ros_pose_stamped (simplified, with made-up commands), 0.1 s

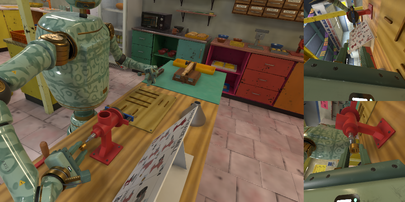R 259 -463 146, -5 98 -17, 49 -12 -86, 27. L 369 158 152, 1 -100 0, 39 0 -92, 34. Base. Camera 531 -853 622, -10 85 -51, 98 18 10
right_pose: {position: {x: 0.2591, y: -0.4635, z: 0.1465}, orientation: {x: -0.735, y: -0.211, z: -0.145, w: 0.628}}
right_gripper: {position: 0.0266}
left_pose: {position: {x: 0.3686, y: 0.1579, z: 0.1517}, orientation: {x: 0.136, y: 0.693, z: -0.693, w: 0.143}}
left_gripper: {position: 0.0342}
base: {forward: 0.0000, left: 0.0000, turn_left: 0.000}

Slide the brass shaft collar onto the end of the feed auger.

right_pose: {position: {x: 0.2592, y: -0.4632, z: 0.1472}, orientation: {x: -0.736, y: -0.211, z: -0.145, w: 0.627}}
right_gripper: {position: 0.0000}
left_pose: {position: {x: 0.3685, y: 0.1579, z: 0.1517}, orientation: {x: 0.136, y: 0.693, z: -0.694, w: 0.143}}
